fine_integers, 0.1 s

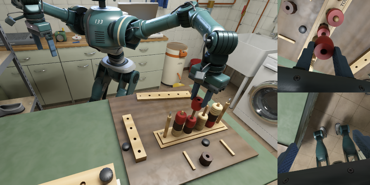R 416 21 268, 0 0 -100, 0 -100 0, 110. L 245 691 208, 0 0 -100, -36 -93 0, 37. Base. Camera 706 734 544, -66 -44 -61, -58 81 4
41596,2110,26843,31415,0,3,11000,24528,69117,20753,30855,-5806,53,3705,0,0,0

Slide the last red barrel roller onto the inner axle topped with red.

41598,2116,26840,31414,0,2,11000,24428,69107,19054,30854,-5805,56,2715,-4,3,3
